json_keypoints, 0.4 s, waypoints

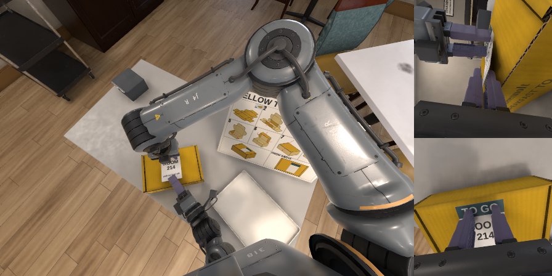R 407 62 890, 0 0 -100, -16 -99 0, 30. L 316 74 894, 95 30 -12, -14 2 -99, 10. Base. Head -20 69. Camera 213 -20 1486, 34 -13 -93, -35 -94 0
{"right": {"points": [406.8, 62.3, 1009.8, 411.1, 87.1, 889.8, 403.3, 37.6, 889.8]}, "left": {"points": [202.6, 38.7, 909.4, 314.1, 74.8, 879.7, 318.2, 74.2, 909.2]}, "base": [0.0, 0.0, 0.000], "head": [-0.356, 1.201]}

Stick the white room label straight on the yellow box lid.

{"right": {"points": [407.0, 62.2, 1004.3, 410.9, 87.0, 884.3, 403.1, 37.6, 884.2]}, "left": {"points": [185.5, 41.7, 910.9, 296.8, 77.8, 879.9, 301.2, 77.1, 911.9]}, "base": [0.0, -0.1, 0.000]}
